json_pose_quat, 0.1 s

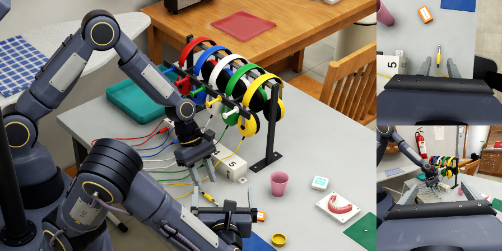R 376 -311 305, 52 85 -7, 86 -52 0, 110. L 501 -33 60, 9 -48 -87, -98 -18 0, 40. Camera -191 -1159 1275, 39 69 -61, 87 -50 -1
{"right": {"position": [0.376, -0.311, 0.305], "rotation": [0.335, -0.637, -0.359, -0.594], "gripper": 0.110}, "left": {"position": [0.501, -0.033, 0.060], "rotation": [0.162, 0.743, -0.620, 0.195], "gripper": 0.040}}

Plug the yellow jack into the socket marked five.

{"right": {"rotation": [0.334, -0.637, -0.360, -0.594]}, "left": {"position": [0.501, -0.034, 0.057], "gripper": 0.028}}
